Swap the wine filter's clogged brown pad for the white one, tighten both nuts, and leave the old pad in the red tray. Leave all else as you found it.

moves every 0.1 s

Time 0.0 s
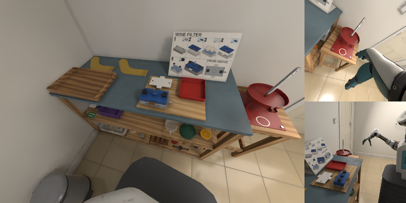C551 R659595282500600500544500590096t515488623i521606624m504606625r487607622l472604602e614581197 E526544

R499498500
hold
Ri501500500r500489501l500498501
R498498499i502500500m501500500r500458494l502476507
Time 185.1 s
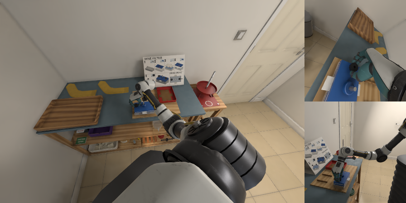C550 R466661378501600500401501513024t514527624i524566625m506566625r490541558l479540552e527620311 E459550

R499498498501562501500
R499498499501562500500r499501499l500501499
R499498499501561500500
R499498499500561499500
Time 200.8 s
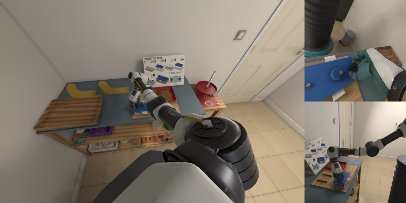C550 R466661378500600500438500421028t515525624i524567626m506568626r490540566l478539559e506601327 E459550

Rt500507498i499497499m500497498r500500499
Rt501517496i499493498m500493497r500500497l501500498
Rt502525492i498489497m499490496
Rr500500497l501501497
R499498498500505500500t502525492i498487496m499488496r500500497
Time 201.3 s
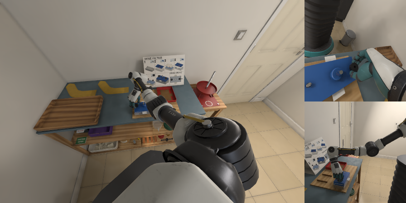C550 R466661378500600500438500421025t515527624i523567625m506567625r490540563l479540557e506601327 E459550

R499498499500519500500t502524492m500488496r500500497l500500498
R499498499501533500500r500500497l500500498
R500497499501542500500m500489496l500500498
R500497499501550500500r500501497l500501498
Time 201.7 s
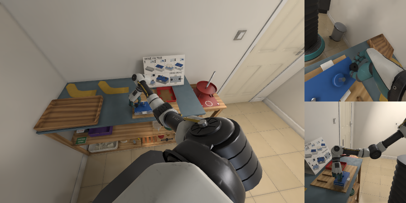C550 R466661379501600500415501448024t515527624i523566625m506566625r490540559l479540554e516610322 E459550

R499498499500556500500
R499498499500561501500l500501498
R499498499501562501500
R499498499501562500500i499488497r500501499l500501498
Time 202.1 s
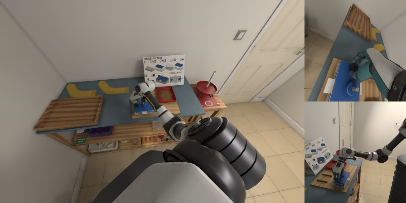C550 R466661379501600500402501521024t515527624i523566625m506566625r490541557l478541552e528623307 E459550

R499498499501561500500
R499498499500561500500t502523493i499489497m500490496r499501499
R499498499500562500500t501521493i498490497r499501499
R500498499500563499500t502520494i498491497m500491497
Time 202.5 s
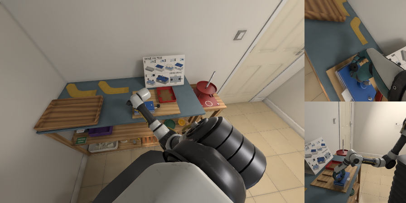C550 R466661379499600499447500585024t515527624i524565625m506566625r490542556l478542551e520629292 E459550

R500498499501563499500t502519495i498492498r500501500
R500498499500563498500t502518495m499491497
R499498499500564498500t502515496i499493498m499493497
R500498499500564499500t502516496m499492497
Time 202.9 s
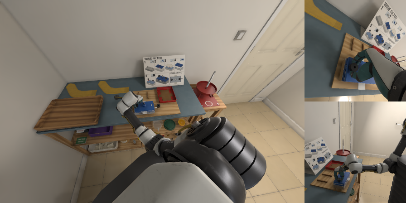C550 R466661379500600499526501597025t514527624i524566625m506567625r490543556l478542551e503626288 E459550

R500498499501562499500t502517495m500492497
R500497499501544499500t503519494i498491497m500491496
Rt503521494
Rt504523493i498489497m500489496
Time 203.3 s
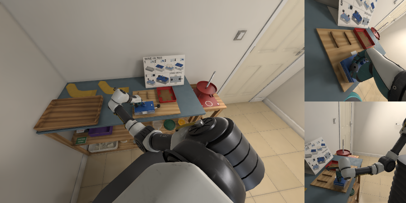C550 R467661379500600500576499566025t514527624i524566625m506567625r490543556l478542551e493619295 E459550

Rt503518495i499492498m500491497
R501497499500500500500t503517495m499492497
Rt502510498i499496499m499495499
R500498499t500501500i500499500m500499500
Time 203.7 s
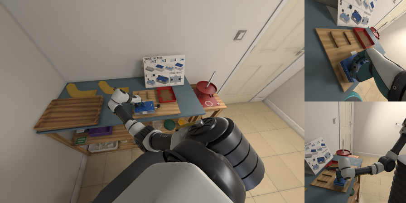C550 R466661379500600500576500565025t515526624i524566625m506567625r490543556l478542551e493619295 E459550

R500498499500489500500t500498500i500502500m501502500
R500498499499467500500t500497500i500504500m501504500
R500499498499447500500t500496500i500506500m500506500r500499502l500499501
R501499498500439500500t500496500m500504500l500499503
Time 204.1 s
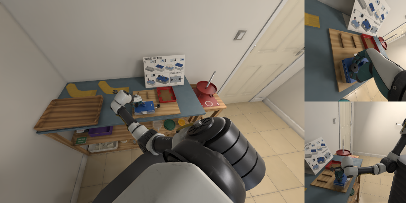C550 R467661379501600499548501588033t515523624i524570625m507571625r490542557l478542551e499624291 E459550

R500498498501437501500t500498500r500498506l500499504
R500498499501436501500r500499504l501497504
R499498499500436501500l501498505
R499499499500438501500r500500502
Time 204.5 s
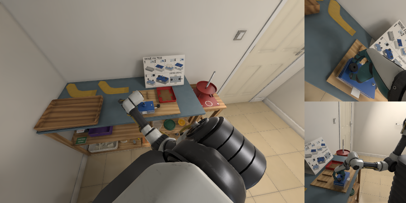C550 R466661379501600500468501595037t514521624i524573626m507573625r490541562l478539556e514629289 E459550

R499498499500439501500r500500502
R500498498500438501500r500500502l500500502
R499497498499439501500r500500502
R499498498499437501500r500500502
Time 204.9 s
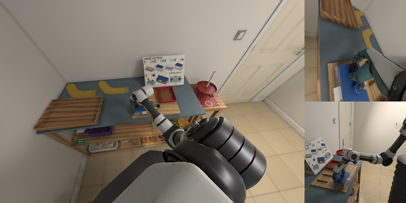C550 R466661379501600500410501544037t514521624i524573626m507573625r490541564l478539559e527626302 E459550

R499498499499437501500l501500500
R500498499499438501500
R499497499499441501500
R499497498499446501500
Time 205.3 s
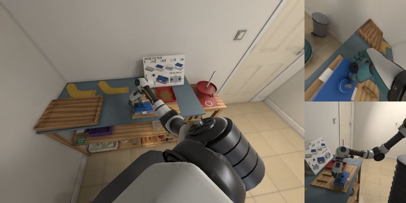C550 R466662379501600501406501466037t514521624i524573626m507573625r490541565l479539560e521615318 E459550

R499497498499452500500
R500497498499459500500
R499497497499474500500
R500497497
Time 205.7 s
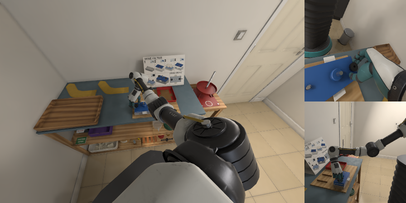C550 R466661379500600500437500423037t514521624i524573626m507573625r490541565l479539560e506601327 E459550

hold
hold
Rt501502500i500498500m500499500
Rt501506500i500494500m500495500
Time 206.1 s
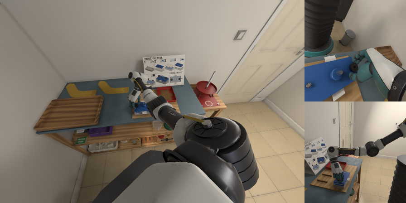C550 R466661379500600500438500422037t515521624i524572626m507573625r490541565l479539560e506601327 E459550

hold
Rt500505500i500494500m500495500
Rt500504499i499497499m499498499
Rt501514496i499493498m499495498r500500498l500501498
Rt502523492i498489496m499491496r500500497l500500497
